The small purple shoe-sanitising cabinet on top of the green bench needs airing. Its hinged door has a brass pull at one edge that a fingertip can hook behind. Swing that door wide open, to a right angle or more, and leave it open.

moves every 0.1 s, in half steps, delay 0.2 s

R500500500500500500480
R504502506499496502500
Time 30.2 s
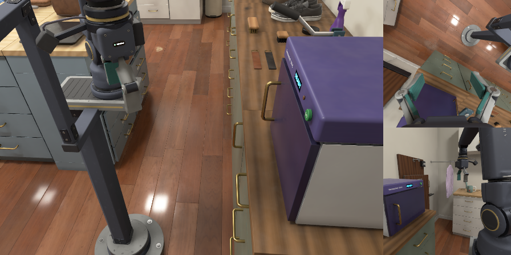C539 R465565360499600499453500588096e442501431

R509506516499492504500
R518510529496484505500
R527512541496476507500
R535516547495470509500
R538518551493466508500
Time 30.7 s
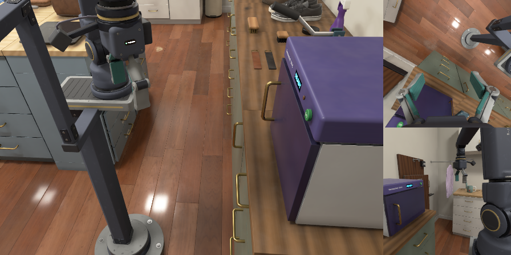C539 R469567367494600495440500580086e440500435

R536518550493466508500
R536518550493466508500
R537518548492466506500
R535518546492466506500
R534518543492464506500
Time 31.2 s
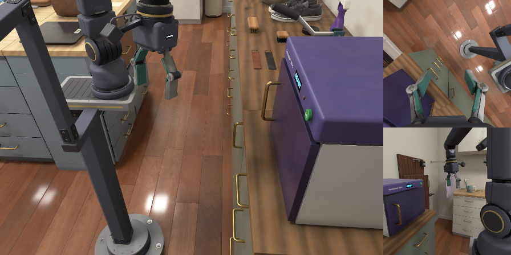C539 R478572379490599486420500559076e437499443

R535518541490464505500
R535518539491466503500
R535516539491466503500
R534516537491466503500
R533518534491466503500
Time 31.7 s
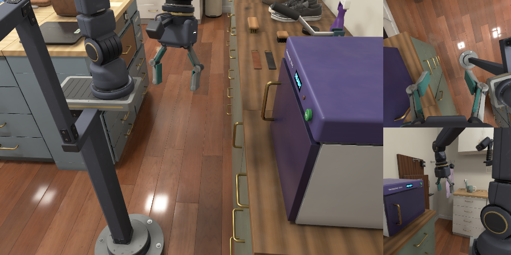C539 R489577392493596473404500526076e434498446

R533518534491464501500
R533516532492464499500
R532516530490466499500
R532516530490466499500
R533516528492464499500
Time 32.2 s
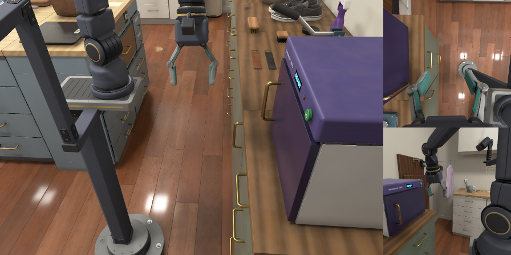C539 R498582401503593463400500493076e434498448

R532516525492464499500
R530516525491466497500
R530516523491466495500
R531516521493464496500
R530516523492464497500
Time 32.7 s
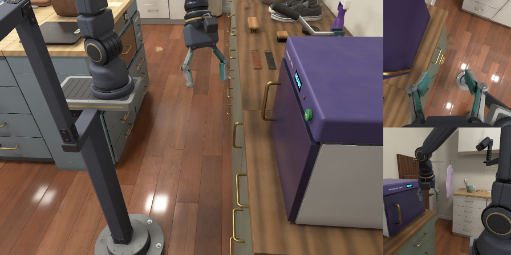C539 R507586407518589458408500461076e434498449

R531516521493466496500
R530516518494466494500
R528514516494464494500
R528514516494464494500
R529516514494464494500
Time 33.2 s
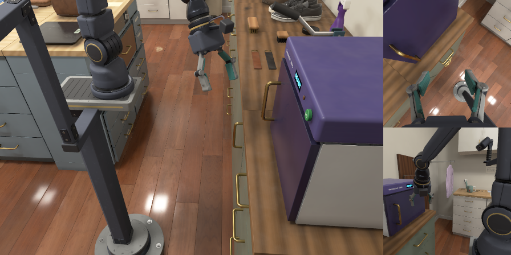C539 R514590412534585461424500435076e435498448

R529516514494464494500
R527514513494466492500
R528514511496466492500
R527514509496464492500
R527514509496464492500
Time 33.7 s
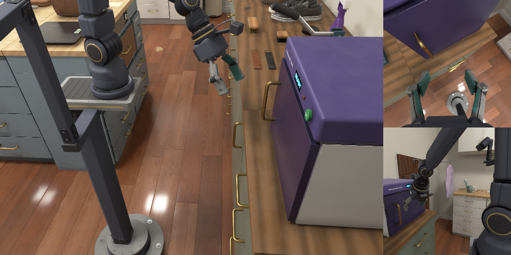C539 R522594416551581470450500413076e439499446

R524516510498464493500
R525514508499466491500
R525514506499466491500e533506490
R526514504497464491500
R526514504498468493500
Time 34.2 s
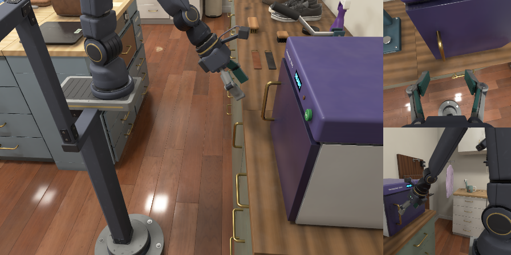C539 R529599418564576488482500402076e446500443

R527516501499478496500
R527516501501488498500
R523514499501496498500
R513510498
R504504499
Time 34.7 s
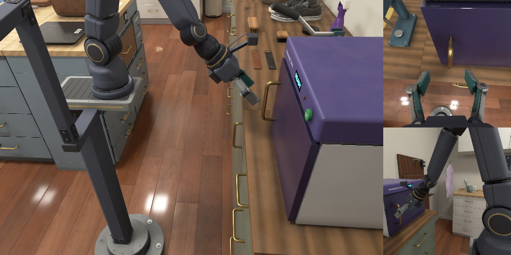C539 R536603419568573500500500400076e456502439

hold
hold
R509508497500500500460
R519516494500500500460
R524520491500500500460
R526522492
